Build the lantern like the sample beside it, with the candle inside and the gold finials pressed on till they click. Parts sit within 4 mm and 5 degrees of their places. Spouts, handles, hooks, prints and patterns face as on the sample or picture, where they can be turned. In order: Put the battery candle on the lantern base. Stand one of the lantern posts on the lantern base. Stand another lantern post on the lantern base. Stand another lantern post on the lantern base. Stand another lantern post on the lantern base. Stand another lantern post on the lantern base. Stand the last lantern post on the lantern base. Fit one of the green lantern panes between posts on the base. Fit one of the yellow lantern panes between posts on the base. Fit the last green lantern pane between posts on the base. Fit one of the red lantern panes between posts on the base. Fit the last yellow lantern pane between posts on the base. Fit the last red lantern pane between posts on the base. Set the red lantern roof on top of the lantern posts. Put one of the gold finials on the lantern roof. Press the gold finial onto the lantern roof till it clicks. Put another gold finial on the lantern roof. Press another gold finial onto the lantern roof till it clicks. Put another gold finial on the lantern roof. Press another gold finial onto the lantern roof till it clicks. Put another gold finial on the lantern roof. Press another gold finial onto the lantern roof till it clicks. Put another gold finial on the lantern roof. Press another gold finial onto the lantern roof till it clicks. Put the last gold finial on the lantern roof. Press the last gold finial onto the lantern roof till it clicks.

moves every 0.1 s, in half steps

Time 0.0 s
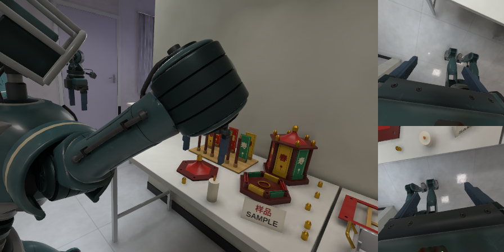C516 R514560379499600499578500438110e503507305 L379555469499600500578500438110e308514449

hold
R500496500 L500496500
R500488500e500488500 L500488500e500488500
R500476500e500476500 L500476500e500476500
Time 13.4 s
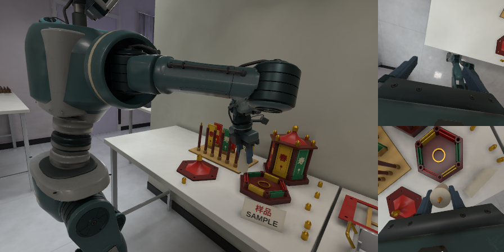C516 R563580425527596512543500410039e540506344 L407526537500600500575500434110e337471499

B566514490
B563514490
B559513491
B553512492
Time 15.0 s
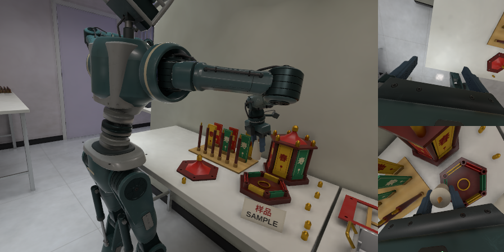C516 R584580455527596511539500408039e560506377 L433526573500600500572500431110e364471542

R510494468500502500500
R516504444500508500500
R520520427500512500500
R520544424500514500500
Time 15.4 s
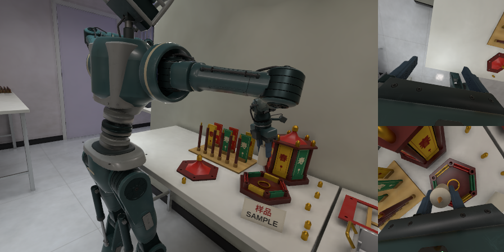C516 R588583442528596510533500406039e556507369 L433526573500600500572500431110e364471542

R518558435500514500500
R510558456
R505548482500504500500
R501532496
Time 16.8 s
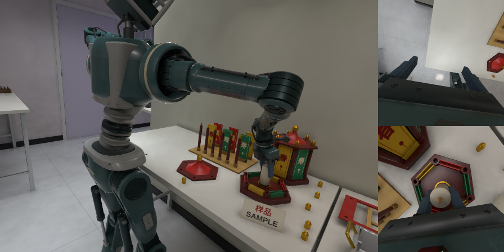C516 R590600434528596507528499404039e554510367 L433526573500600500572500431110e364471542

R500520500
R500514500
R500508500
hold
hold
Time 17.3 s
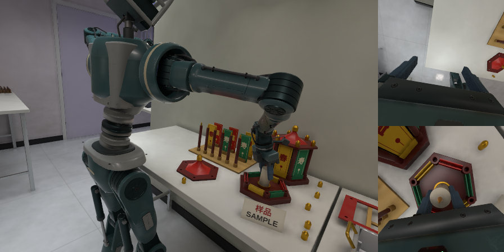C516 R590602434528596507528499404039e555511368 L433526573500600500572500431110e364471542

hold
R500502500
R500500500500500500523
hold
hold
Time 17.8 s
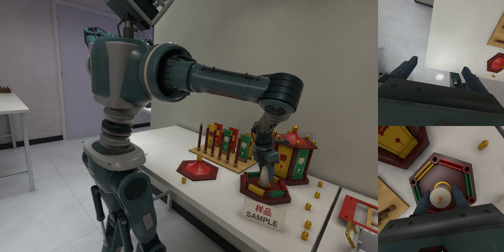C516 R590602434528596507528499404054e555511368 L433526573500600500572500431110e364471542

hold
hold
hold
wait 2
R497480498
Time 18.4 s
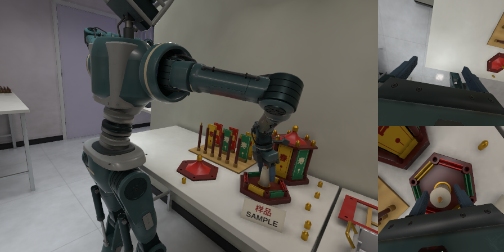C516 R590602434528596507528499404062e555511368 L433526573500600500572500431110e364471542

R492456497500500500472
R488432499
R486418507499502502500
R476410535500506507500
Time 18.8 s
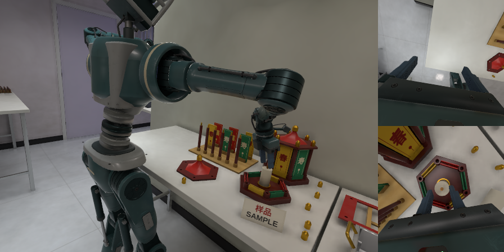C516 R587587435528596507527499404035e552509363 L433526573500600500572500431110e364471542

R466410564498510513500e525480538 Le500500500
R460414584495514518500
R461416594495518521500
R457424599497518522500
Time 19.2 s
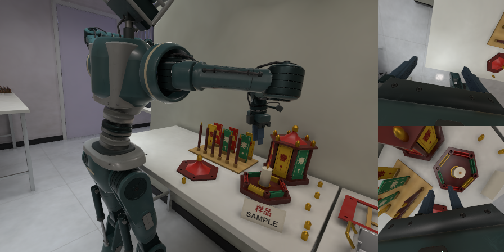C516 R579568453515599502516500401034e559504375 L433526573500600500572500431110e364471542

R457430603498518521500
R458454609498518521500e528474608
R459480610499516519500e520482606
R471516582501510513500e511498580
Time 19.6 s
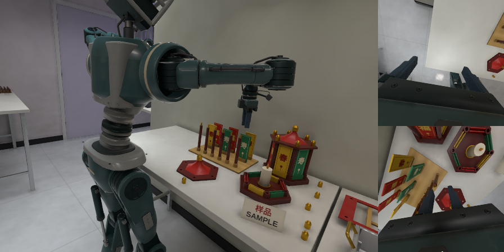C516 R570560475502600500504500400034e564499398 L433526573500600500572500431110e364471542

R485540548501504506500
R495540518501502503500
R498522506
R500510500
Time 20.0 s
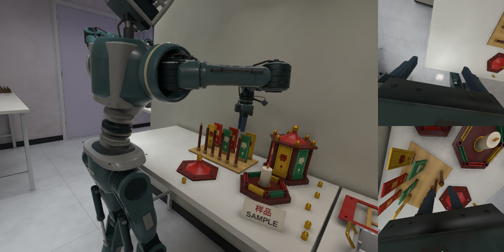C516 R568567479500600500502500400034e565501405 L433526573500600500572500431110e364471542

hold
hold
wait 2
R501514498
R502532497
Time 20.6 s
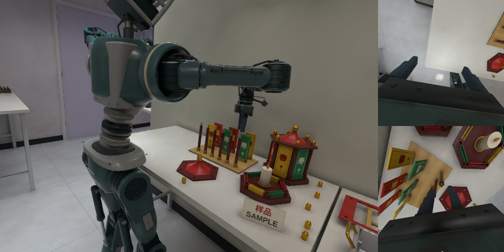C516 R568568479500600500503500400034e565502404 L433526573500600500572500431110e364471542

R502552497
R501562498
R500566500
R500558500500500500466
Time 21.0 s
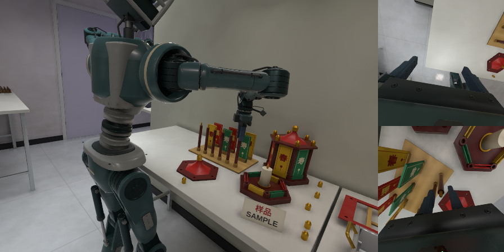C516 R569580478500600500503500400034e565507405 L433526573500600500572500431110e364471542

R500542500
R500524500
R500510500
hold
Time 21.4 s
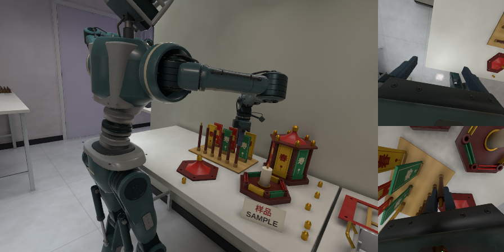C516 R568586478500600500503500400015e565509406 L433526573500600500572500431110e364471542

hold
R500488500
R502468497
R515442486
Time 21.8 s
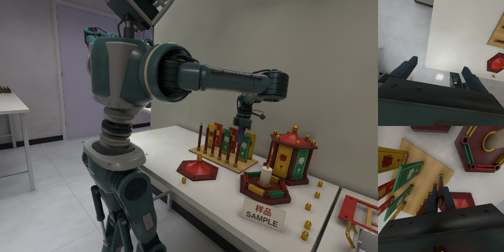C516 R569582478500600500503500400015e565508406 L433526573500600500572500431110e364471542

R530428470
R553432447
R570448429e491476438
R580460417
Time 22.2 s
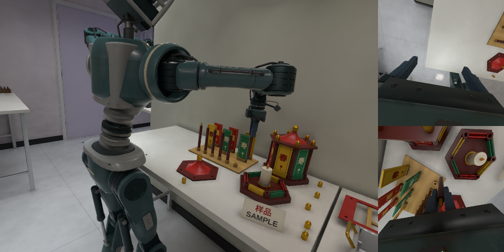C516 R581569466500600500503500400015e564503395 L433526573500600500572500431110e364472542

R583466413
R584478415
R583492416
R581510420
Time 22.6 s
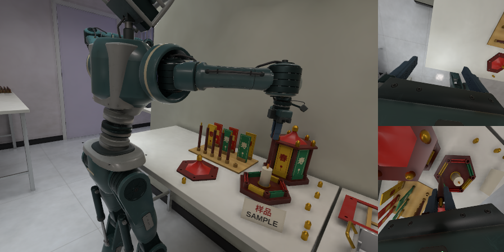C516 R599565448499600500503500400015e562503384 L433526573500600500572500431110e364472542

R575524428
R551538453498502499500
R526544476
R509536494e501502506
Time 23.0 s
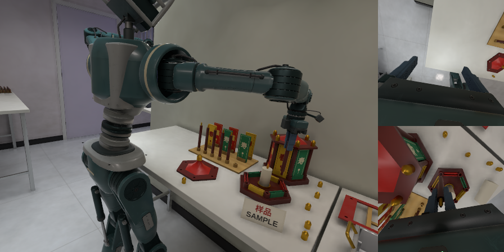C516 R609573440500600499502499400015e562506383 L433526573500600500572500431110e364472542

R503520499
hold
hold
R499500502
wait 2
